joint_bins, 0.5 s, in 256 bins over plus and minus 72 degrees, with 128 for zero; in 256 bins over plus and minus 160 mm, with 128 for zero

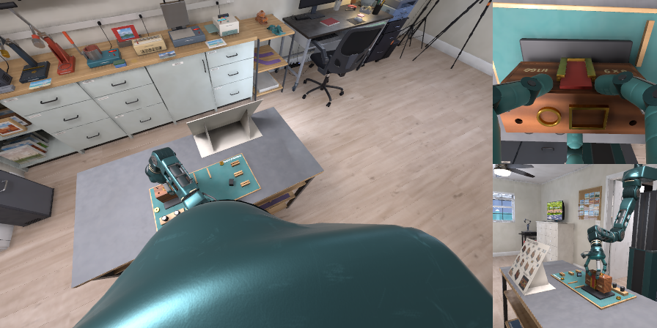R joints -19 25 79 29 -77 134, 516 210 119, -3 0 -100, -40 -92 1, 61, tips 0 -34 151, 27 16 150, -44 25 153. Torso joints 841. Base. Camera 92 -24 858, 46 -18 -87, -35 -94 0

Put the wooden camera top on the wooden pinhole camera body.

128 128 129 128 128 128 162 128 111 130 145 138 130 112 137 130 128 128 128 128
